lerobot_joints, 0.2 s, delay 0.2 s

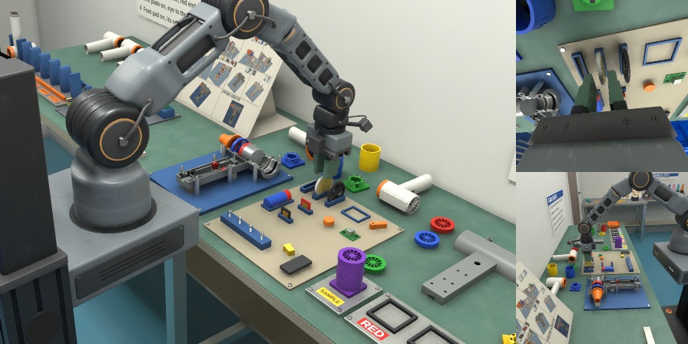R joints 11 49 87 0 44 -5, 570 -97 71, 0 0 -100, -11 -99 0, 20. Torso joints 538. Base. Camera -519 -899 787, 64 60 -48, 70 -72 4
{"j1.pos": 10.7, "j2.pos": 48.9, "j3.pos": 86.9, "j4.pos": 0.0, "j5.pos": 44.3, "j6.pos": -4.6, "grip.pos": 21, "t1.pos": 538.2, "forward.pos": 0.0, "left.pos": 0.0, "turn_left.pos": 0.0}

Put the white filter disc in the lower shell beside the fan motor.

{"j1.pos": 10.7, "j2.pos": 51.1, "j3.pos": 86.5, "j4.pos": 0.0, "j5.pos": 42.4, "j6.pos": -4.6, "grip.pos": 21, "t1.pos": 538.2, "forward.pos": 0.0, "left.pos": 0.0, "turn_left.pos": 0.0}
